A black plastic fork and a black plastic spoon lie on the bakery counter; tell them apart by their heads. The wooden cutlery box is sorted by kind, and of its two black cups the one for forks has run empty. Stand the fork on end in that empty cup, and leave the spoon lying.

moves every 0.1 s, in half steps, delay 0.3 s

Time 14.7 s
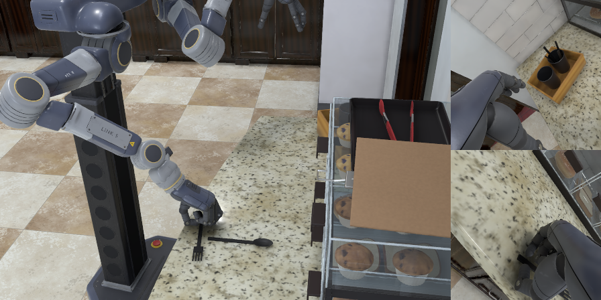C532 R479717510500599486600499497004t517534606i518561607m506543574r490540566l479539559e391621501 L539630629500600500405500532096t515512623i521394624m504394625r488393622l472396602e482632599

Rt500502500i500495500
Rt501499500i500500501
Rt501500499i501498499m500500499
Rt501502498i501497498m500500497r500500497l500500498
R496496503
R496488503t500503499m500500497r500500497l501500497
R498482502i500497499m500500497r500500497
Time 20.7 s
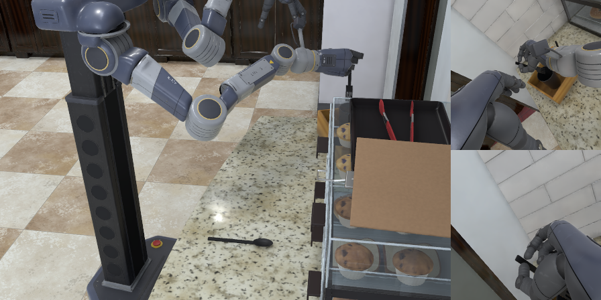C532 R589652617560534573580482443001t518534607i519556607m507545563r490543556l478542551e483658542 L539630630500600500405500532096t515512623i521394624m504394625r488393622l472396602e482632599

R504524499501500496500t500504498
R500546500503498493500m500500502r500499502l500499502
R491562495503498493500e468550514
R484568493503500493500e460556517
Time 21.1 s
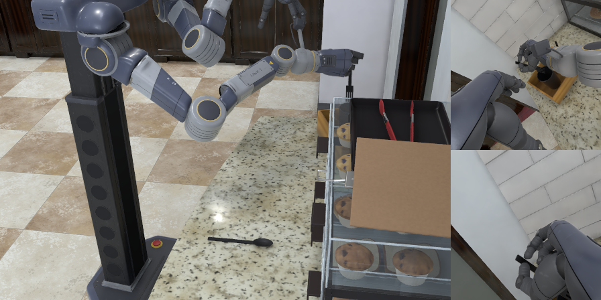C532 R590653617560533573580481443001t518535607i518557608m507544565r490542558l479541552e482660543 L538630629500600500405500532096t515512623i521394624m504394625r488393622l472396602e482632599

R484568493503500493500e457558524
R485566497
R489556498
R494542499500500498500
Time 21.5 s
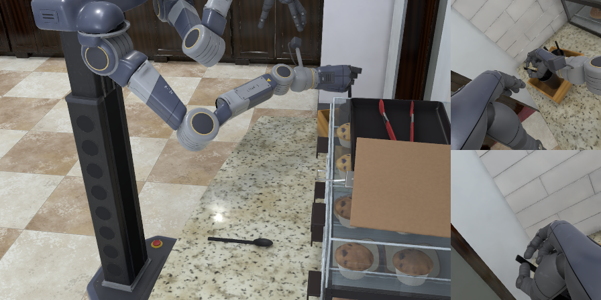C532 R588666615561529574579478443001t517535607i518557608m507544566r490541559l478540554e474672547 L539630629500600500405500532096t515512623i521394624m504394625r488393622l472396602e482632599

R496528499
R496516501
hold
R498500500
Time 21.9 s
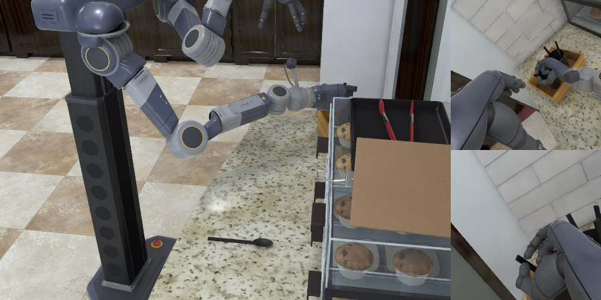C532 R587678615561528574579477443001t517535607i518557608m507544566r490541559l478540554e468679552 L539630630500600500405500532096t515512623i521394624m504394625r488393622l472396602e482632599

hold
hold
hold
hold
R496498499
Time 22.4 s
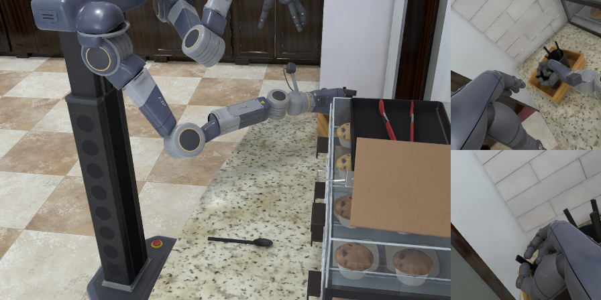C532 R587679615561527574579477443001t517535607i518557608m507544566r490541559l478540554e468680553 L539630630500600500405500532096t515512623i521394624m504394625r488393622l472396602e482632599

hold
hold
hold
Rt500502499i500498499
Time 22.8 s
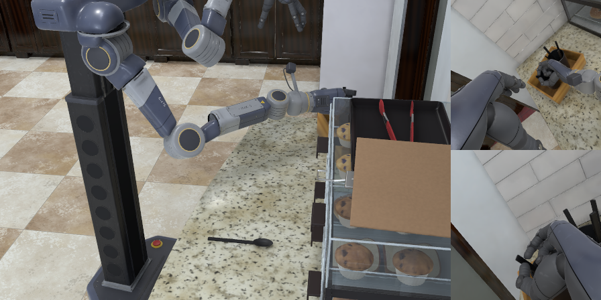C532 R586679615561527574579477443001t517535607i518557608m507544566r490541559l478540554e468680552 L539630630500600500405500532096t515512623i521394624m504394625r488393622l472396602e482632599

Rt500501500i500499500
Rt500499500i500501500
Rt500497500i500503500
Rt500495501i499504500
Rt500498500i499504500m500499503r500500502l500500502
Rm500499505r500498503l501499504
Rm500500506r500498504
